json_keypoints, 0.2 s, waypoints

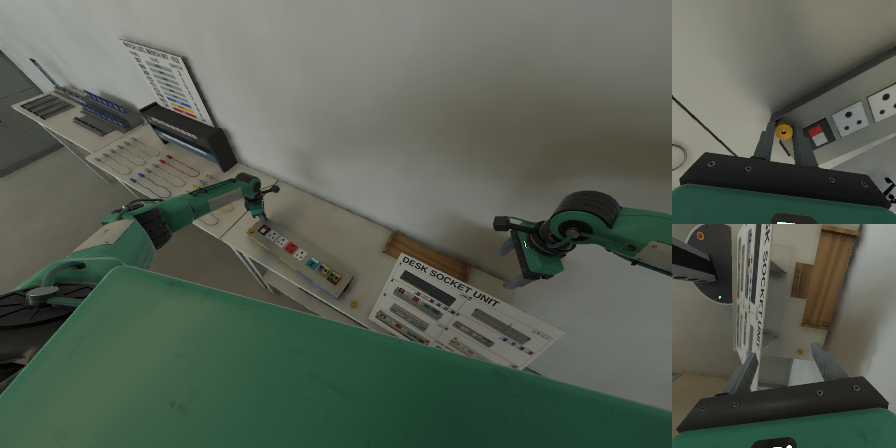R 445 -333 342, 0 0 -100, 100 5 0, 79. L 617 473 57, 0 -1 -100, -88 -47 0, 26. Base. Head 14 55. Camera 125 18 856, 55 14 -82, 24 -97 0
{"right": {"points": [445.1, -332.1, 462.0, 395.7, -334.9, 342.1, 494.3, -330.1, 342.0]}, "left": {"points": [617.2, 473.8, 176.7, 597.1, 462.3, 56.7, 637.6, 484.0, 56.6]}, "base": [0.0, 0.0, 0.000], "head": [0.246, 0.962]}

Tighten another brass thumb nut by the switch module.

{"right": {"points": [445.3, -332.3, 461.7, 395.9, -335.0, 341.7, 494.5, -330.2, 341.6]}, "left": {"points": [618.1, 473.7, 176.4, 602.2, 464.3, 56.5, 633.9, 481.7, 56.4]}, "base": [-0.1, -0.2, 0.000]}
